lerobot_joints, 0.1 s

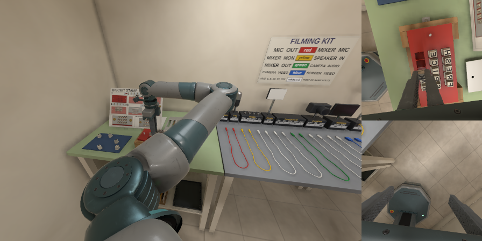R joints 117 29 -91 107 -63 95 -101, 514 -96 257, 0 0 -100, 0 -100 0, 128. L joints 100 16 83 118 80 89 5, 254 653 105, -1 0 -100, 64 77 0, 15. Torso joints 618. Base. Head 60 31. Camera 101 79 527, 43 74 -51, 86 -50 0
{"right_j1.pos": 117.5, "right_j2.pos": 29.0, "right_j3.pos": -90.5, "right_j4.pos": 106.9, "right_j5.pos": -63.3, "right_j6.pos": 95.1, "right_j7.pos": -100.9, "right_grip.pos": 100, "left_j1.pos": 99.6, "left_j2.pos": 16.3, "left_j3.pos": 83.3, "left_j4.pos": 118.2, "left_j5.pos": 80.1, "left_j6.pos": 88.9, "left_j7.pos": 5.4, "left_grip.pos": 11, "t1.pos": 618.0, "forward.pos": 0.0, "left.pos": 0.0, "turn_left.pos": 0.0, "pan.pos": 59.9, "tilt.pos": 30.7}

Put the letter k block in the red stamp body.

{"right_j1.pos": 117.5, "right_j2.pos": 29.1, "right_j3.pos": -90.5, "right_j4.pos": 106.9, "right_j5.pos": -63.3, "right_j6.pos": 95.1, "right_j7.pos": -101.0, "right_grip.pos": 100, "left_j1.pos": 99.3, "left_j2.pos": 16.0, "left_j3.pos": 83.8, "left_j4.pos": 118.3, "left_j5.pos": 80.5, "left_j6.pos": 89.0, "left_j7.pos": 6.5, "left_grip.pos": 0, "t1.pos": 618.1, "forward.pos": 0.0, "left.pos": 0.0, "turn_left.pos": 0.0, "pan.pos": 59.8, "tilt.pos": 30.7}
